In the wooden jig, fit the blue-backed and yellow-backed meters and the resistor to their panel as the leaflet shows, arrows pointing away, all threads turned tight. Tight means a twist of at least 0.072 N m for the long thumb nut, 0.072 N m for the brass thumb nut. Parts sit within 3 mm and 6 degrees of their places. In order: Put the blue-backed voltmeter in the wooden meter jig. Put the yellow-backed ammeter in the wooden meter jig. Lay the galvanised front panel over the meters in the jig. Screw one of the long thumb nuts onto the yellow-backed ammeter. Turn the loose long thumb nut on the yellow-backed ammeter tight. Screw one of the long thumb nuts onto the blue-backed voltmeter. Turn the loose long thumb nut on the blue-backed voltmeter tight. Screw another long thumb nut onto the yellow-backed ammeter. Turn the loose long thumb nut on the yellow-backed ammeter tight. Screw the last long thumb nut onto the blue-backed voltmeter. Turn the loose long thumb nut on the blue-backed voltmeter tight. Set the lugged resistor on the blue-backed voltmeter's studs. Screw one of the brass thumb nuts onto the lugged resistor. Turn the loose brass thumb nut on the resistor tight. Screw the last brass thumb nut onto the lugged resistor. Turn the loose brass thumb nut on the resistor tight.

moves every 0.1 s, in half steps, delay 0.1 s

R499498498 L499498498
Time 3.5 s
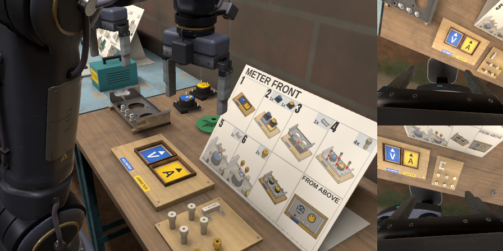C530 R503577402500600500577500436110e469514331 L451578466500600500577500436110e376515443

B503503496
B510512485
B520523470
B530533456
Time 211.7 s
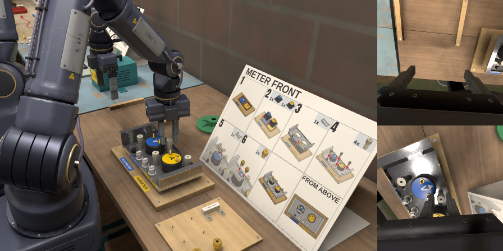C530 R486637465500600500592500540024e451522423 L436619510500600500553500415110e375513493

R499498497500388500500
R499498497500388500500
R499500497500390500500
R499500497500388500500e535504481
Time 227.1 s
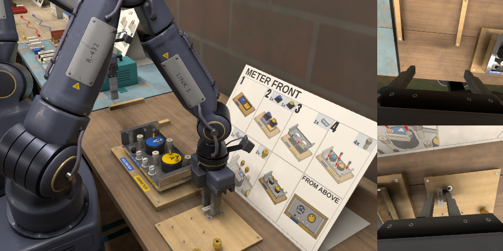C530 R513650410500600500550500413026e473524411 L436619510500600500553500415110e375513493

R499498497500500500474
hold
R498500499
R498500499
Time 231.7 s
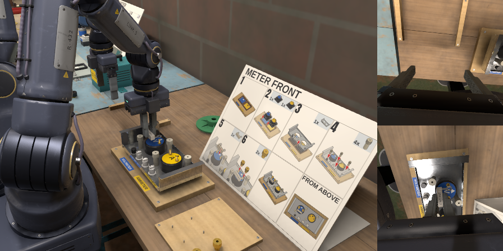C530 R472632465500600500585500552011e444517417 L436619510500600500553500415110e375513493

R498508499502502501500
R498510499
R500510500
R499508497
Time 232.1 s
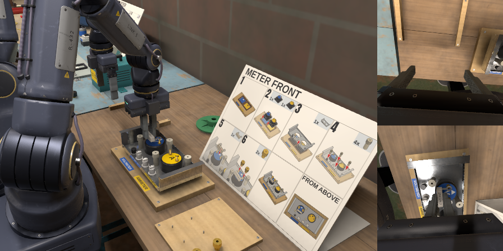C530 R472633465500600500586500551011e445518418 L436619510500600500553500415110e375513493

R499508497
R499508497
R498510499
R498510499
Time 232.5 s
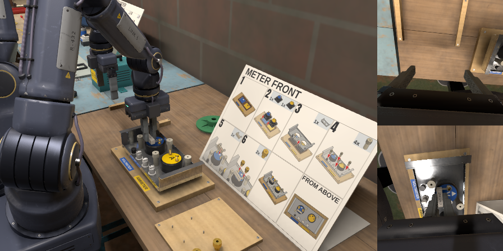C530 R472635465500600500586500551011e446519419 L436619510500600500553500415110e375513493

R499508497
R499506497
R499498497
hold
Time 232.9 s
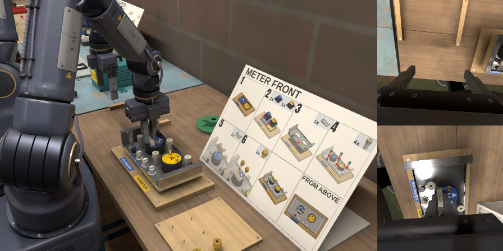C530 R472637465500600500586500551011e446519420 L436619510500600500553500415110e375513493

hold
hold
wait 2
R499500497500500500510
hold
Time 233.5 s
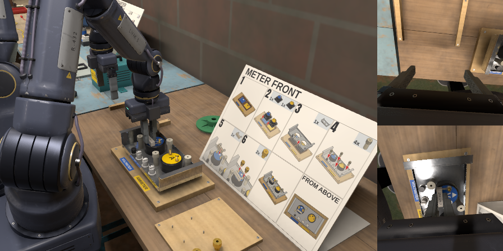C530 R472637465500600500586500551011e446519420 L436619510500600500553500415110e375513493

hold
hold
R498494499
R498482499
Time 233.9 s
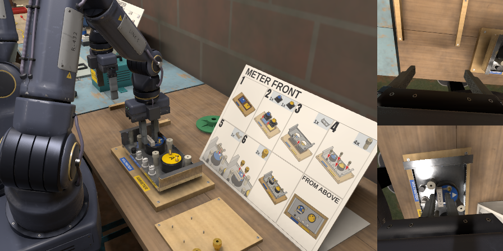C530 R472637465500600500586500551021e446519420 L436619510500600500553500415110e375513493

R502466494
R513450475500506500500
R523446453500512500510
R537464426500520500500
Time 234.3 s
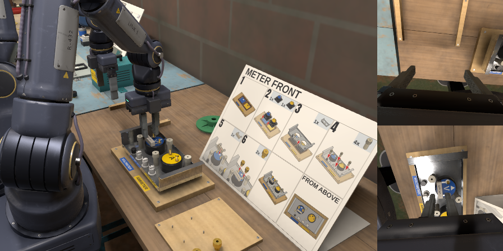C530 R474629462500600500587500549021e445517415 L436619510500600500553500415110e375513493

R544488409500524500500
R549500398498526499500e513486446
R550500399498526499500e511488449
R549498400500526500500e514490449
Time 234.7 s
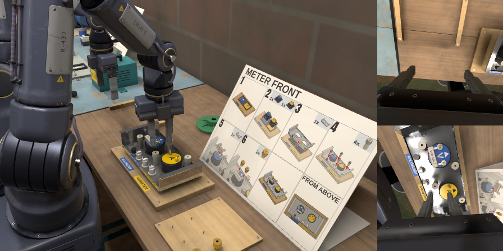C530 R483626444500600500594500533031e448512402 L436619510500600500553500415110e375513493

R549498400500528500500
R552500397498528499500
R550500399498526499500
R549498400500526500500
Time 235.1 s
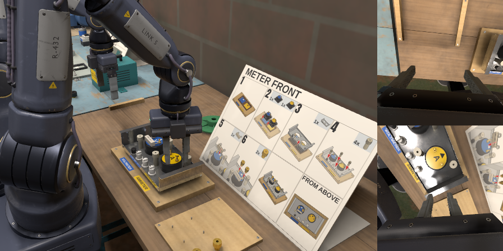C530 R494626423500600500599500515031e451511391 L436619510500600500553500415110e375513493

R549498400500528500500
R549500400498526499500e512502469
R550500399498526499500
R548504402498526499500
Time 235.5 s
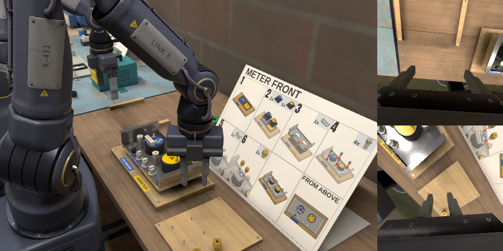C530 R504626403500600501600500496031e455511381 L436619510500600500553500415110e375513493

R548518406498526499500
R537546426498520499500
R526568448498514499500
R511564474
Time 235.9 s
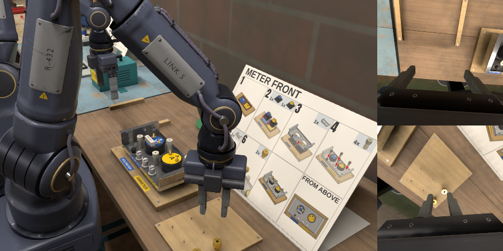C530 R513633385500600500598500480031e461513380 L436619510500600500553500415110e375513493

R504544491
R498518499
hold
hold
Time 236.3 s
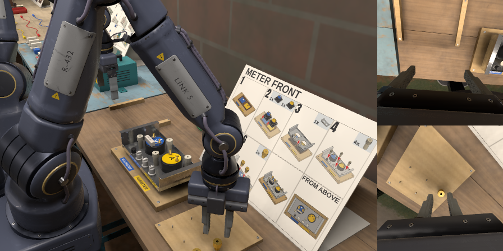C530 R514641383500600500598500478031e471517385 L436619510500600500553500415110e375513493

hold
hold
hold
R497500501
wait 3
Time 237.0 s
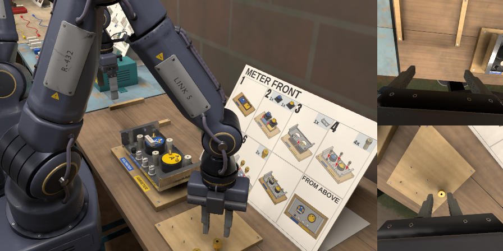C530 R514641383500600500598500478031e471517385 L436619510500600500553500415110e375513493

R501506498
R502516494
R503526492
R502532494
R499528497
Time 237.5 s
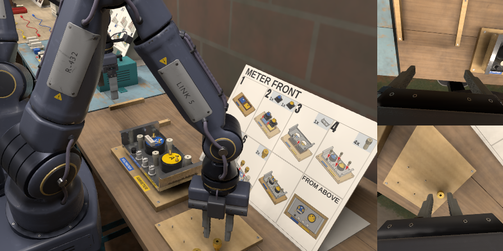C530 R514644383500600500598500478031e474518385 L436619510500600500553500415110e375513493

R498518499
hold
hold
hold
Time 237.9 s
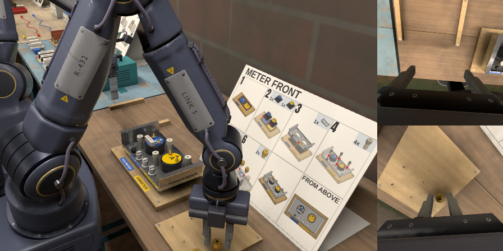C530 R515648382500600499598500478031e478521386 L436619510500600500553500415110e375513493

R498498499500500500469
hold
hold
hold
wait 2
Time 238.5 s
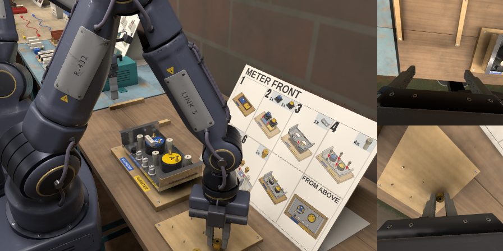C530 R515648382500600499598500478017e478520386 L436619510500600500553500415110e375513493

hold
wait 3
R497484501500498500500
R497464501500494500500e470484494
R498434499502486501500e446470480
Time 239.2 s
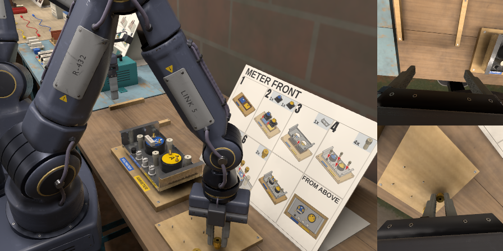C530 R515646383500600500598500479017e477520386 L436619510500600500553500415110e375513493

R499412502502478501500
R490408518500464500500
R480416540500446500500
R468446568500430500500
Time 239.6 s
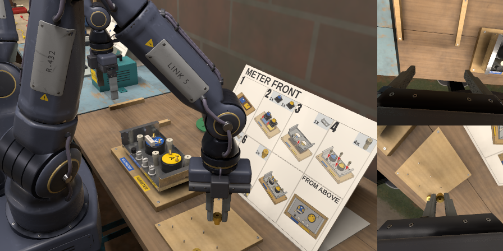C530 R514630385500600500600500499017e463513378 L436619510500600500553500415110e375513493

R459476591500418500500
R454496602500412500500
R451500602500410500500e497498529
R452500601500412500500
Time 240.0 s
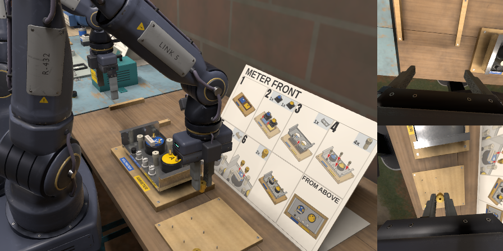C530 R506625403500600500584500554017e457512374 L436619510500600500553500415110e375513493

R452498601500414500500
R452498601502412501500
R452498601503412499500
R452498601503412499500
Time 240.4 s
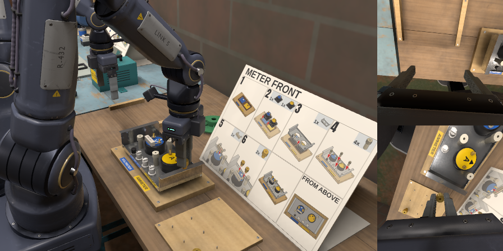C530 R496625424500600499536500593017e457512382 L436619510500600500553500415110e375513493

R453498599502414501500
R455498600502414501500e506508558
R454500602502414501500
R453498599500414500500
